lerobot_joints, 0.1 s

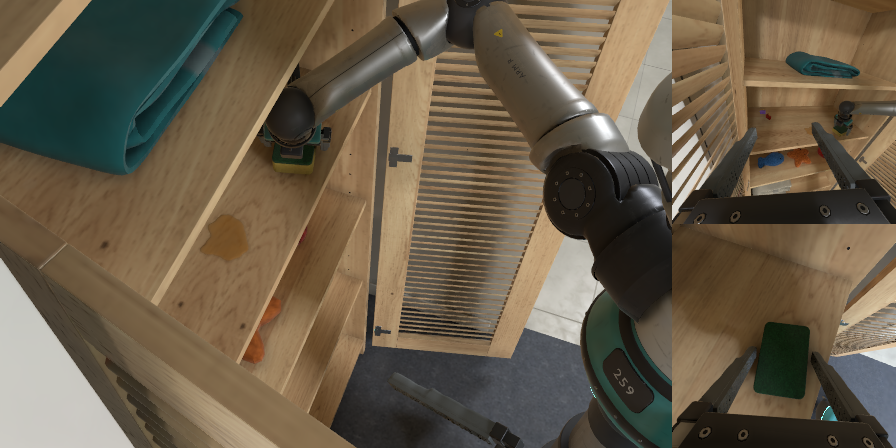R joints 28 100 -48 100 -113 84 127, 233 -595 24, -19 -48 -86, -89 45 -5, 80. L joints 64 32 -21 127 -100 76 29, 385 -14 350, 44 -85 -29, -83 -50 22, 80. Torso joints 455. Camera 498 167 969, -23 -52 -83, -91 41 -1
{"right_j1.pos": 28.0, "right_j2.pos": 99.7, "right_j3.pos": -48.0, "right_j4.pos": 99.8, "right_j5.pos": -112.6, "right_j6.pos": 84.1, "right_j7.pos": 127.1, "right_grip.pos": 100, "left_j1.pos": 63.8, "left_j2.pos": 32.1, "left_j3.pos": -21.0, "left_j4.pos": 127.4, "left_j5.pos": -100.0, "left_j6.pos": 76.1, "left_j7.pos": 28.7, "left_grip.pos": 100, "t1.pos": 454.8}

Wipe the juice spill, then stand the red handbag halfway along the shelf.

{"right_j1.pos": 27.8, "right_j2.pos": 99.6, "right_j3.pos": -48.3, "right_j4.pos": 99.7, "right_j5.pos": -113.0, "right_j6.pos": 83.6, "right_j7.pos": 127.5, "right_grip.pos": 100, "left_j1.pos": 63.8, "left_j2.pos": 32.1, "left_j3.pos": -21.0, "left_j4.pos": 127.4, "left_j5.pos": -100.0, "left_j6.pos": 76.1, "left_j7.pos": 28.7, "left_grip.pos": 100, "t1.pos": 454.8}
